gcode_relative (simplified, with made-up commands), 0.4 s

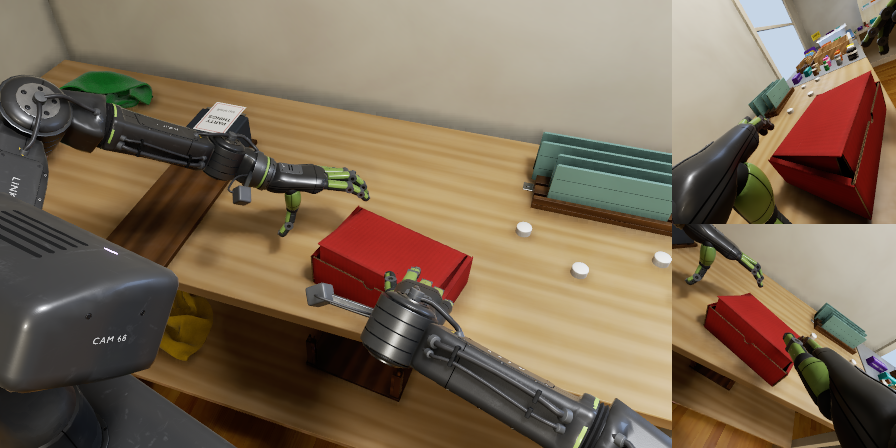R 407 -106 938, 6 8 -100, 99 15 7, 13, tips 56 104 74, 26 144 96, 4 120 123, -14 118 117, -34 109 99. L 583 140 892, 13 -36 -92, -68 65 -35, 96, tips 15 36 106, 21 -130 107, 4 -131 108, -13 -131 104, -31 -125 83. Base. Camera -18 -289 1618, 58 40 -71, 54 -84 -2

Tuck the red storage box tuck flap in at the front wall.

T1 G91 G1 X2.3 Y-4.3 Z-1.5 A0.1 B0.1 C0.0 S12.7
T2 G91 G1 X2.2 Y-4.1 Z-0.8 A0.1 B0.1 C0.0 S96.0
M100 (base) -1.9 6.9 -0.9
